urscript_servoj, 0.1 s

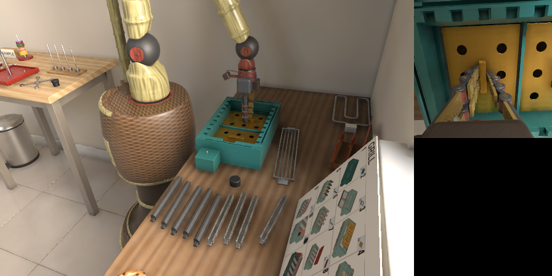R joints 34 1 39 115 0 25 9, 358 -220 844, 0 0 -100, -69 -73 0, 20. Torso joints 181. Base. Camera -136 -1169 1458, 27 79 -55, 93 -36 -6
servoj([0.5940, 0.0207, 0.6839, 2.0003, 0.0051, 0.4370, 0.1607])
rq_move(216)
set_torso([0.181])
set_base([0.000, 0.000, 0.0000])

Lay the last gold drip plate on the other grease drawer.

servoj([0.5931, 0.0229, 0.6860, 1.9995, 0.0042, 0.4332, 0.1624])
rq_move(205)
set_base([0.000, 0.000, 0.0002])
